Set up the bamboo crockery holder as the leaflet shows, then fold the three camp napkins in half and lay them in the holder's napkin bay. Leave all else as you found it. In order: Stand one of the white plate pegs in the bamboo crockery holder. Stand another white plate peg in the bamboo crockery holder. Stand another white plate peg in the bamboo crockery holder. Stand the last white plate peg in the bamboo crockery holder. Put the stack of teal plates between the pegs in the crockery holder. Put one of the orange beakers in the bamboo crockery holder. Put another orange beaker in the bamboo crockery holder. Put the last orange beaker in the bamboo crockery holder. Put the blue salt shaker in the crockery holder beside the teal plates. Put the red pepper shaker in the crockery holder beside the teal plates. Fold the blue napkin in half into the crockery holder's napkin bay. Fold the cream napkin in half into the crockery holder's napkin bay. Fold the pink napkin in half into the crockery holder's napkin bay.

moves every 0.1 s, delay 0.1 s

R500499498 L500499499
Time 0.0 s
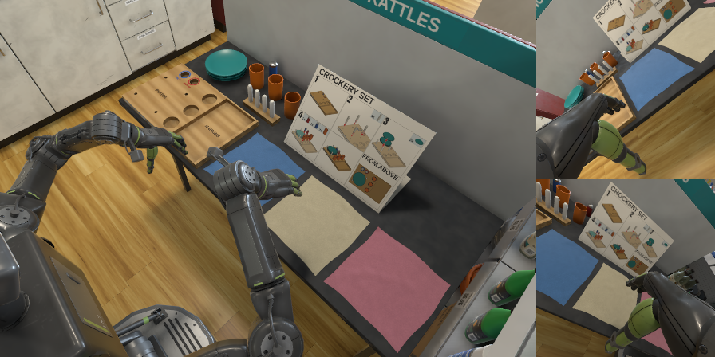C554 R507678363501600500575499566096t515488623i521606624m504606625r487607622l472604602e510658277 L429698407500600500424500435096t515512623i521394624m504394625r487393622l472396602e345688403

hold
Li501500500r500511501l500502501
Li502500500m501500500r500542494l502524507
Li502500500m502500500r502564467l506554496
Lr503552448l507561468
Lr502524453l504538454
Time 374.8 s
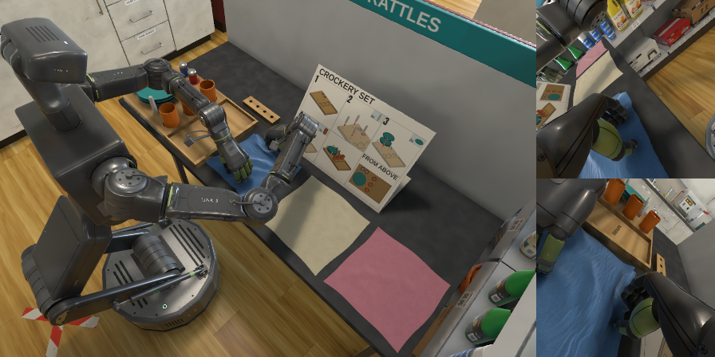C554 R510731446500600501434499575038t515521624i521573625m504573625r487574622l473575609e498689363 L475732416501600500433501575038t515479624i521427625m504427625r488426622l472424609e407685490

R500500501 L494500496
R500500501 L495500497r500504500l500504500
L496500498t500496500i500502500m500501500r500505500l500505500
Lt500492499i500504499
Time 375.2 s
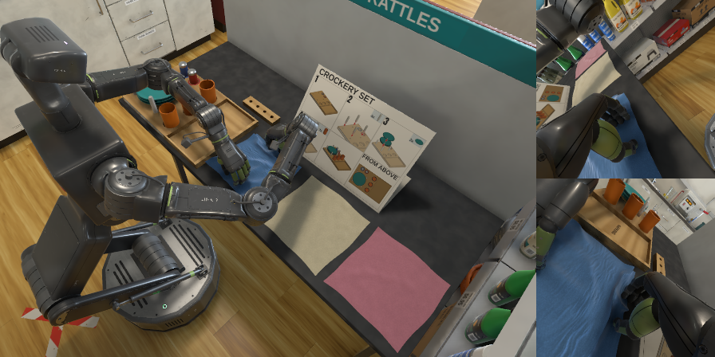C554 R511731446500600501434499575038t516521624i521573625m504573625r487574622l473575609e498689363 L473732415501600500433501575037t515479624i521427625m504427625r488429622l472427609e407685490

Lm500502500
Lt500503500i501499500m500500501r500496500l500496500
Rt498500500 Lt500506502
Lt500506501
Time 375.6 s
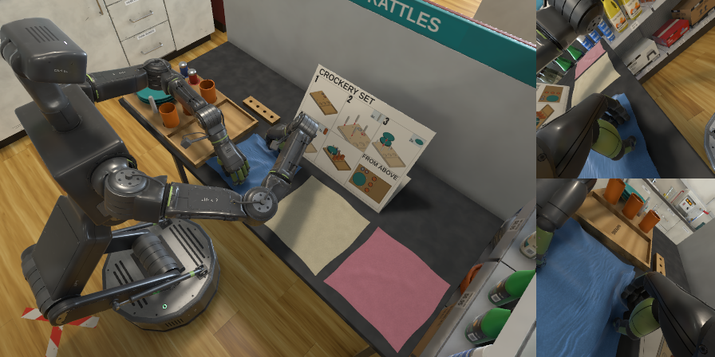C554 R511731446500600501434499575037t516521624i521573625m504573625r487574622l473575609e498689363 L473732414501600500433501575032t515475623i521429625m504428625r488429622l472427609e407685490

Li500498501m500499500
Rt498505500i500495500m500491500r500495500l500491500 Lt500495500i500508501m500505500r500505500l500505500
Rt499505500m500490500 Lt500495500i500509500
Ri500495500m500495500r500495500l500496500 L499501500500500500500i500506500m500505500r500505500l500505500
R499500501t499506500i500494500m500497500r500495500l500497500 Lt500496500i500503499m500505500r500505500l500505500
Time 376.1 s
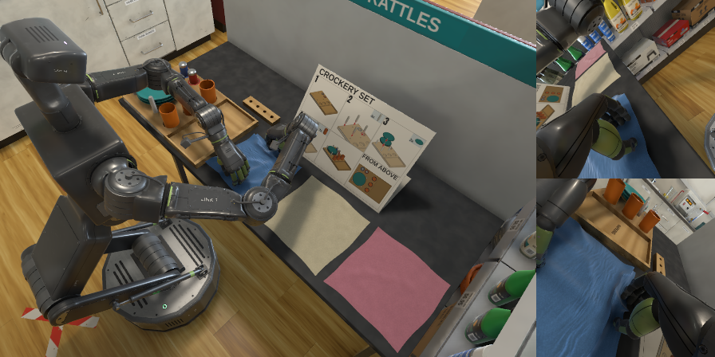C554 R511731446500600501434499575030t516522625i521569626m504565625r487569622l473568609e498689363 L473731414501600500434501575028t515474624i521431626m504432625r488431622l472429609e407685490

Ri500494500r500495500 Lm500505500r500505500
Rt499506500m500498500 L498501502t500497500
Rt499505499r500493500l500494500 Lt500497499i500506499m500501499r500506500l501505500
Rt499510498i500496499m500498500r500493500l500494500 Lt500493498i499509498m500501499l501505500
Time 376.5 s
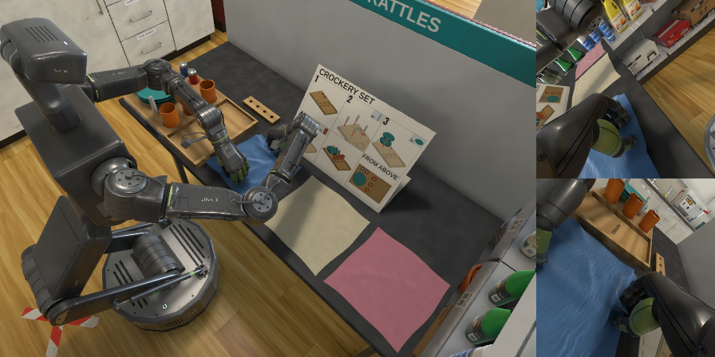C554 R511731446500600500434500575024t516524625i521563626m504564625r487564622l472566609e498689363 L473732414501600499433501575022t515471624i521431626m504437625r488436622l472434609e407685490

Rt500514496i500495498m500496499 Lt501492498i499510498m500501499l500505500
Rt500512497m500497499 Ll500502500
Rt500506498r500499500l500498500 Lt500504502i500500501m500500501r500496500l500497500
Rt500500501r500499500 Lt499504502i500498501r500501500l501500500
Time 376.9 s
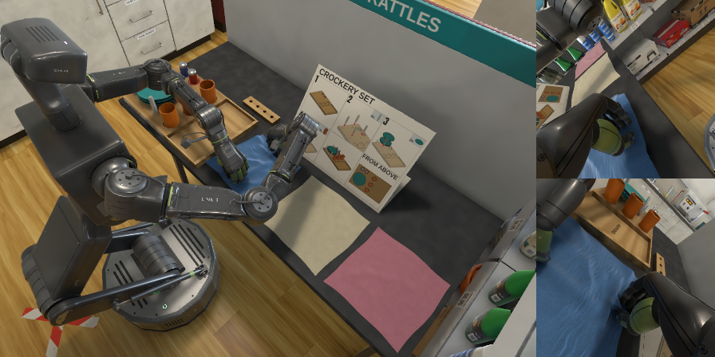C554 R511731447500600501434499575008t516537622i521559624m504561624r487558622l472560609e498689363 L473732414501600499434501575010t516463622i520439624m504437624r488441622l472439609e407685491

Rt500498501i500501501 Lt499506502r500496500l500496500
Rt500498501 Li501498501
Ri500500501r500499500l500499500 L499499500i501497501m500499500
Ri500499500m500499500 Lt499504500
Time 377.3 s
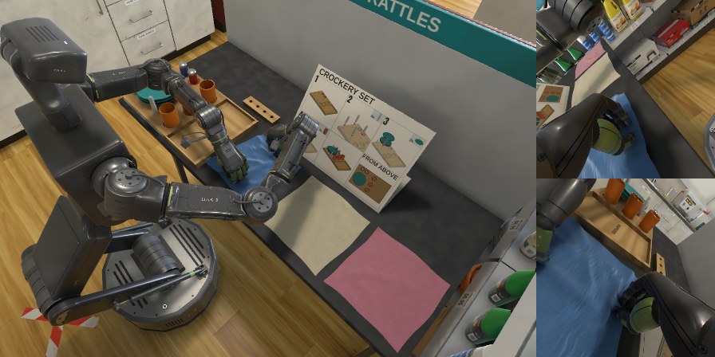C554 R511731446500600501434499575009t516536623i521559624m504560624r487557622l472558609e498689363 L473732414501600500434501575014t515467624i521439625m504437625r488437622l472435609e407685490

Rt499500500r500499500
Rt500501500r500499500 Lt499504500
Rm500499500l500499500 Lt500500501
Rt500499501m500500501r500499500 Lt500509500i500486500m500490500r500490500l500490500
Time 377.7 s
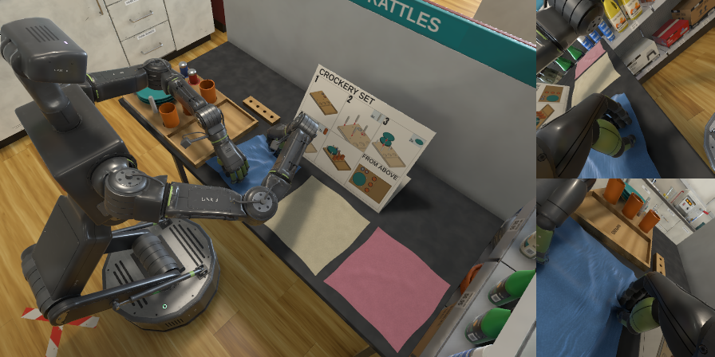C554 R511731447500600501434499575008t515536623i521558625m504560624r487556622l472558609e498689363 L473732415501600500433501575019t515471624i521438625m504436625r488436622l472434609e407685490

Rt500498501 L499497500t500518500i500474499m500483500r500481500l499483500
Ri500500501m500500501r500499500 L499495500t501521499i500471498m500483500l500483500
Rm500499500r500499500l500499500 L501495500499500500500t500513500i500483499
Lt500504500i499500500l501496500
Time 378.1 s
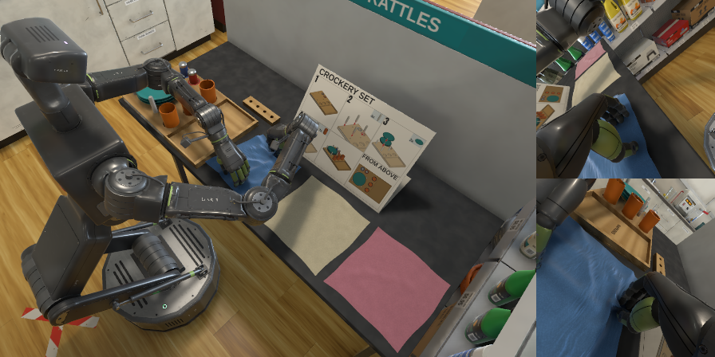C554 R511731447500600501434499575008t515535624i521558625m504559625r487555622l472557609e498689363 L473731414501600500434501575058t515488624i521411624m504420625r488419622l472417610e407685490

Rr500498500l501498500 L500498500i500507501r500499500
Rm500499500 Li500507501l500499500
hold
hold
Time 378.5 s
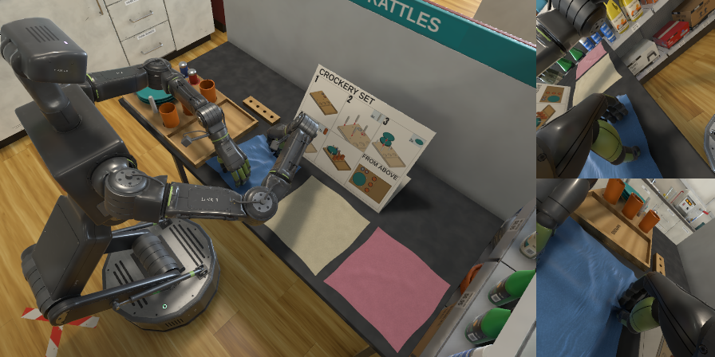C554 R511731446500600501434499575008t515535624i521558625m504558625r487553622l473555609e498689363 L474730414500600499433501575058t515490624i521416625m504418625r487417622l472415610e407685490

hold
Ri500499500
hold
L499500500
L499502500
L499503500
L499503500
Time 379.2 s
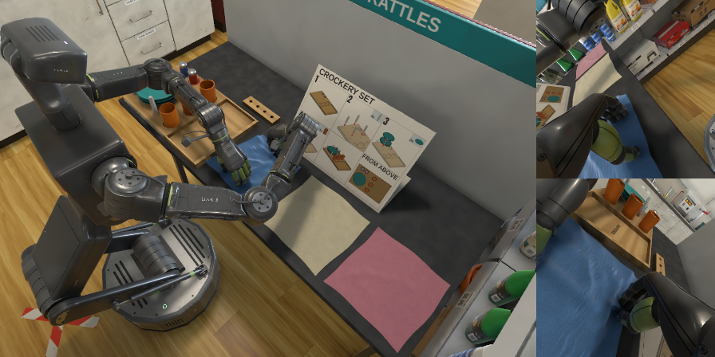C554 R511731447499600501434499575008t515535624i521558625m504558625r487553622l473555609e498689363 L474731414500600499433501575058t515490624i521417625m504418625r487417622l472415609e407685490

L499502500
hold
Lt500499500m500499500
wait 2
L499501500
Lt501499500
hold
Lt501498500
hold
Lm500499501
Lt500494500i500505500m500504501r500505500l500504500
Lm500505500
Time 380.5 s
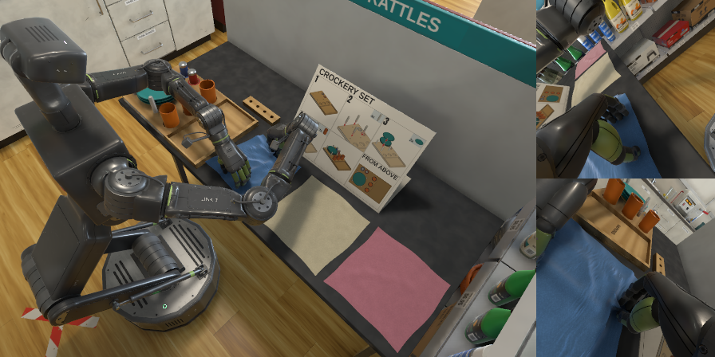C554 R511731447500600501434499575008t515535624i521557625m504558625r487553622l473555609e498689363 L474732414501600499434501575058t515490624i521417625m504418625r487417622l472415609e407686490

Li500505500m500505500r500505500l500504500
Lt501500500i500501500m500502500r500504500l500505500
Lt501493500i500503500m500502500r500504500l500505500
Lt501486498i500506499m500503499
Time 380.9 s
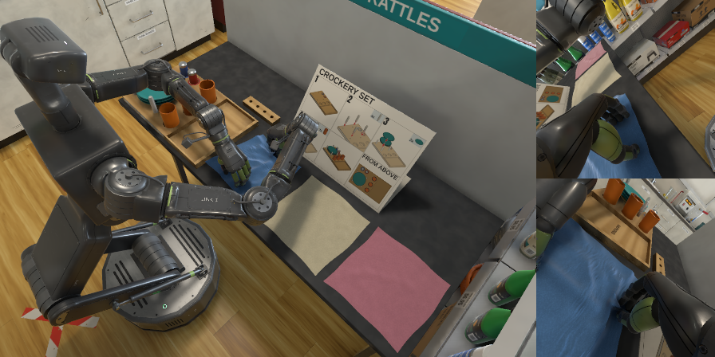C554 R511731447499600501434499575008t515535624i521558626m504558625r487553622l473555609e498689363 L474732414501600499434501575051t515487624i521422625m504421625r488423622l472421610e407686490

Lt501481497i500509499m500505499r500502500l500502500
Lt501482497i500509499m500506499r500503500l500503500
Lt501491499m500506500r500505500l500505500
Lt499512502i500496501m500499501r500497500l500497500
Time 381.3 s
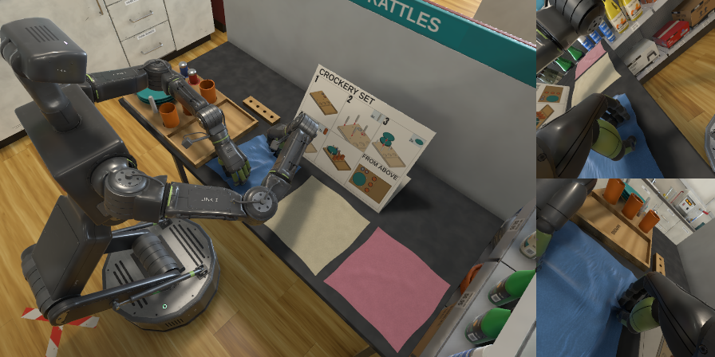C554 R511731446499600501434499575008t515535624i521558626m504558625r487553622l473555609e498689363 L474732414501600499434501575027t516469622i521429625m504426624r488427622l472425610e407686490

Li500493501
L498501501501500501500i500492501
Lt500508501i500493500m500497500
Lt500506501i500493501
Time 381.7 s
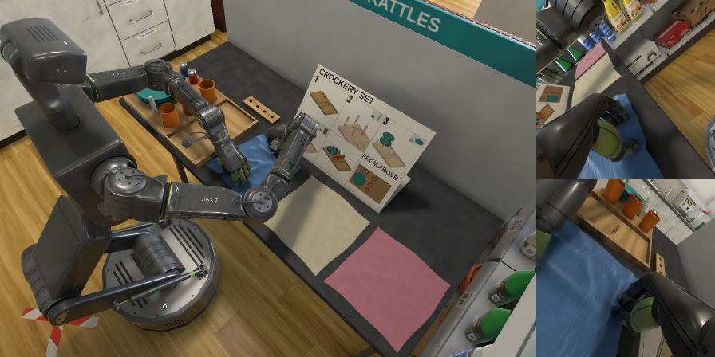C554 R511731447500600501434499575008t515535624i521557625m504558625r487553622l473555609e498689363 L474732414501600499434501575038t515479624i521427625m504425625r488424622l472422610e407686490

R499499500 L499499500500500500500t500503500
Li500494501m500498501
Li500495500m500500501
Lt500499500m500501500
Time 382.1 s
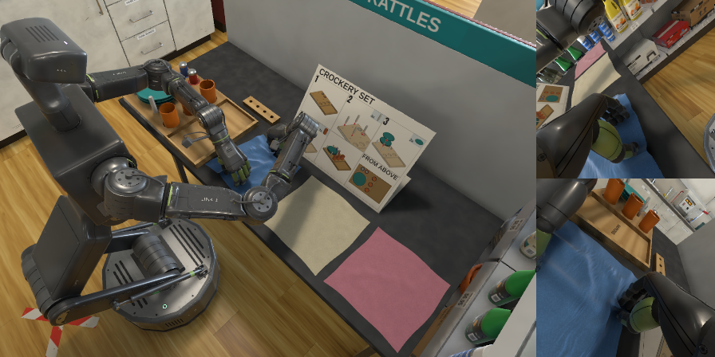C554 R511731447499600501434499575008t515535624i521557625m504558625r487553622l473555609e498689363 L474732414500600499434501575047t515484624i521422626m504423625r488423622l472422610e407686490

hold
Li500502500
L499501500i500503500
L499502500i500504500
L499503500
Li500504499
